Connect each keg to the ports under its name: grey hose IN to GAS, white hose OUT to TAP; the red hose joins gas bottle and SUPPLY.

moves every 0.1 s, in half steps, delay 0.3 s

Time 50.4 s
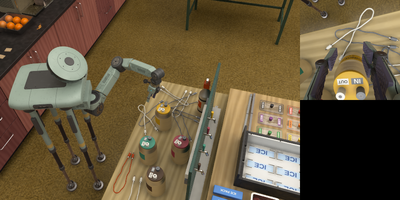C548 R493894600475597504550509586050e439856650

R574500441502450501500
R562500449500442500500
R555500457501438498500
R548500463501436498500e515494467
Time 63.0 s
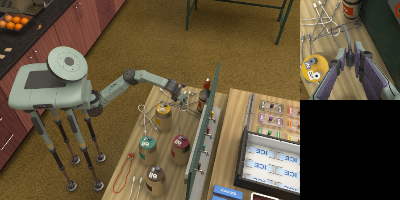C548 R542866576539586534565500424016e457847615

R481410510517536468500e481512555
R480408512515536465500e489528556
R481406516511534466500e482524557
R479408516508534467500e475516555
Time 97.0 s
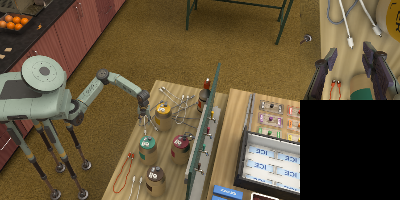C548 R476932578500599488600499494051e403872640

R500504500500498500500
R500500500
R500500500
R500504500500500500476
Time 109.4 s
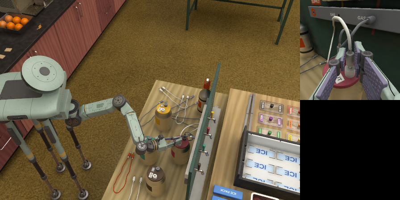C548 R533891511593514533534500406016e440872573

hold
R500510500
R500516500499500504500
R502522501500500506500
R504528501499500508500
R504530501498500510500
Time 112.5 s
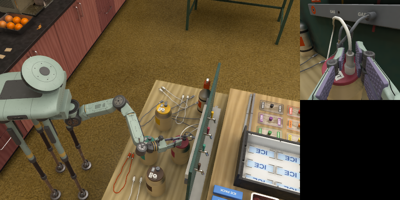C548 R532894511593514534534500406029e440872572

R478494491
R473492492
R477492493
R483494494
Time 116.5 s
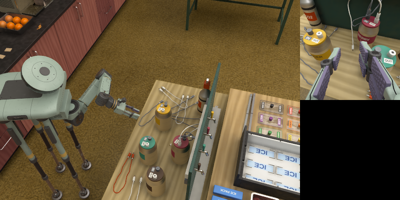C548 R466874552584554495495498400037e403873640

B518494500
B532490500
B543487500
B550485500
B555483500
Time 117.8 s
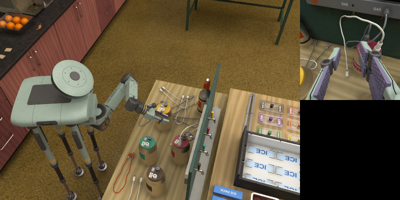C548 R517875539584554495495498400037e456873626

hold
hold
hold
hold
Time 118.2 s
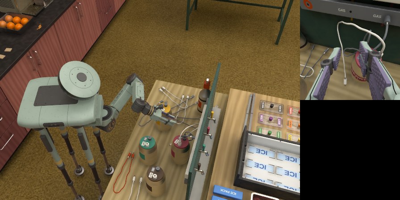C548 R523875537584554495495499400037e460873625

hold
R497520507501500509500
R494546515502500518500
R492572521503500527500
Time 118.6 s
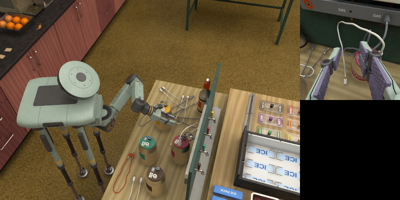C548 R523874537584554495495498400037e460873625

R490590520503500531500
R492598516503500531500
R491600512502500529500
R493602506503500527500
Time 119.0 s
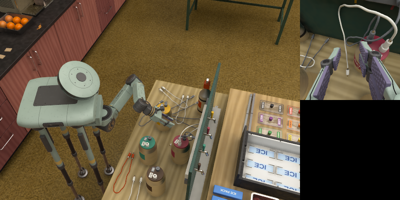C548 R521889541573569496495499400037e459878627

R495602502503500527500
R498606499501500524500
R501602498501500520500e515552495
R501588496501500515500e513546494
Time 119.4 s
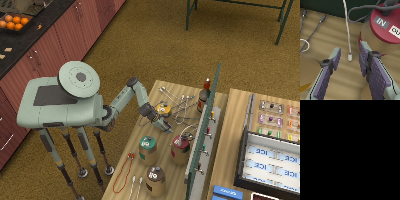C548 R520912543557582497495500400037e460886628

R504568495500500511500
R505548498
R507528498
R504512500
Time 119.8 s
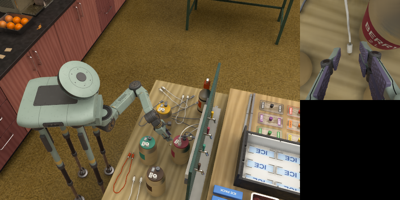C548 R520931542547588498495500400037e463896627

hold
hold
hold
hold
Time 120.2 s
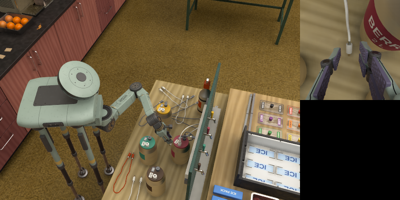C548 R521935542546589497495500400037e463898627

R497498501
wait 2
R500500500501500503500
hold
R500500500500500500500
R504508501501500496490
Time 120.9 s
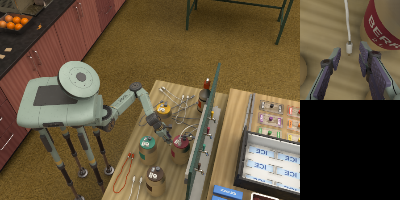C548 R521935542546589498495500400037e463897627

R511524500505502493500
R518540498505502493500
R524548499502500494500
R523544500501500496500
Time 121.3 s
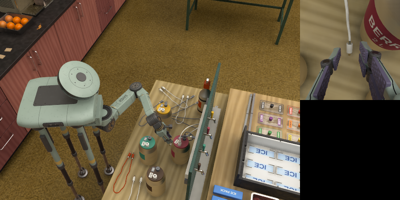C548 R522936542547588499495501400035e463898627

R517532500
R511520500
R506510500
R503506499
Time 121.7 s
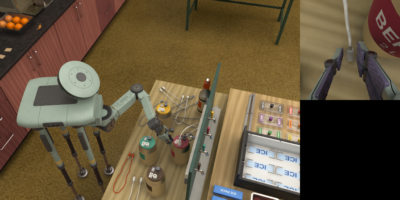C548 R526945542550587500494504400027e464902626

hold
hold
R500500500500500500473
hold
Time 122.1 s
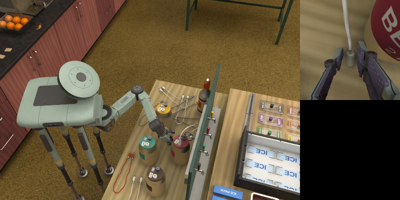C548 R528948542550587500494504400027e464903626

hold
hold
hold
hold
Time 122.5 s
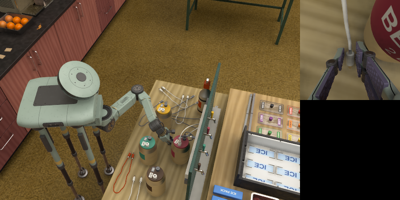C548 R528948542550587500494504400017e464903626

hold
hold
R496488500
R491474501
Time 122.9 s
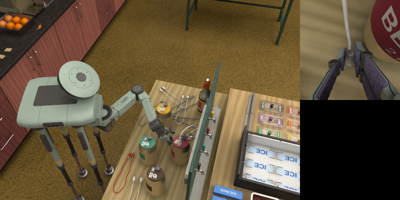C548 R528948542550587500494504400016e464903626

R485454501
R481436499502504501500
R488430498506512507500
R497432497511520511500
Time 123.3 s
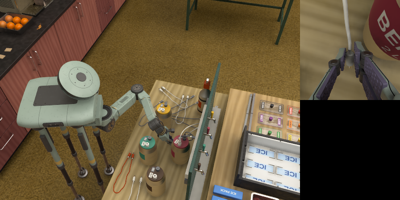C548 R526942542550587500494503400016e464900626

R501434496515524512500
R501438496515524510500
R501438496515524510500
R501440496516524508500
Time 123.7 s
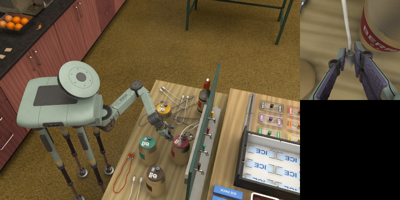C548 R524927542544590500481510402016e466890624

R501442496516526508500
R501438496518528509500e500430477
R500432496522530509500e497420473
R498426495525534507500
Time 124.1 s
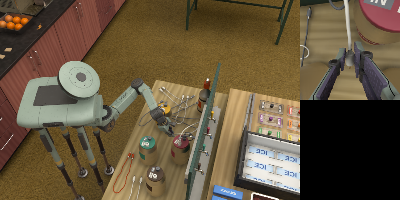C548 R524913541538592503461519410016e469880620

R498424493528538506500
R498426495528540504500
R498426495529540503500
R495430496528540500500
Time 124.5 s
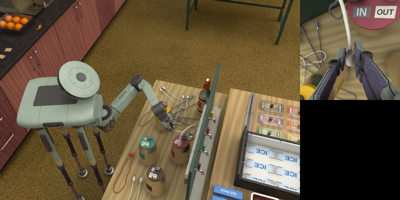C548 R524898540534593511439531427016e469865613

R495432496527540495500
R494438498526540493500
R494442498526540493500
R494444498525540490500
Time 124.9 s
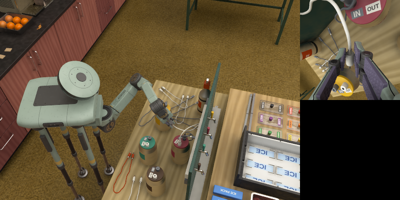C548 R523882539539590519421543457016e469855607

R492448499523542490500e488490504
R491452501520542486500e489500513
R494458500518540486500
R494460500516542485500
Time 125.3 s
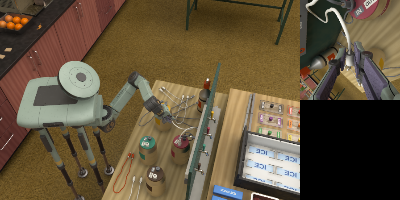C548 R521869538551583522416554493016e466850606

R496464500513542483500
R496468500510542485500
R496472500510544485500
R496476500508544484500
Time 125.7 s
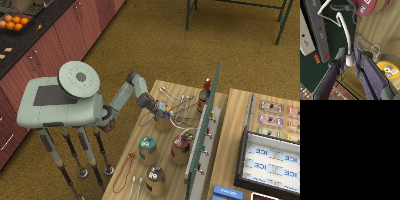C548 R520861538566574513426562525016e463852611

R497480501504546484500
R501484498503548486500
R503490497502550490500e511576528
R504494495503550493500e516576519
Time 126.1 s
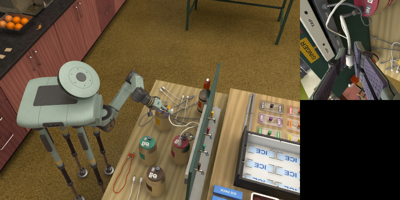C548 R519855538575565493446567551016e461862619

R509498493502554494500
R512502490503558497500
R519506484504560501500
R526510476507562505500
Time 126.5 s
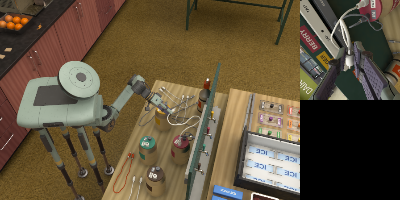C548 R520854537571561465474569568016e464878624

R536512467514564509500e561516446
R545512455520562516500
R556510442524556520500
R561508436526548521500e552414402
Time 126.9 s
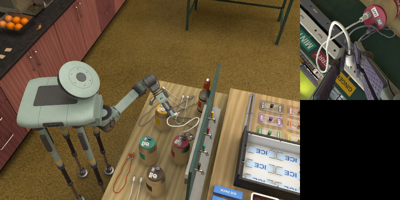C548 R526855532545566440506565576016e473887617

R559510435524534520500e540416400
R553512441520520514500
R541516454512510507500
R526518471506502502500
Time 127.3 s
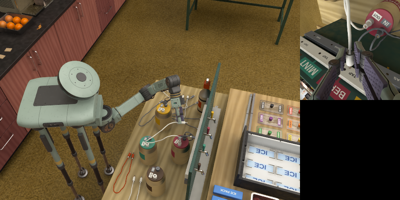C548 R538857519510581443525554580016e486873596

R512510490
hold
R500500500
hold
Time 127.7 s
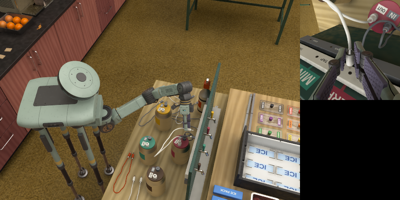C548 R544861512504585447527550582016e490870586

hold
hold
hold
hold
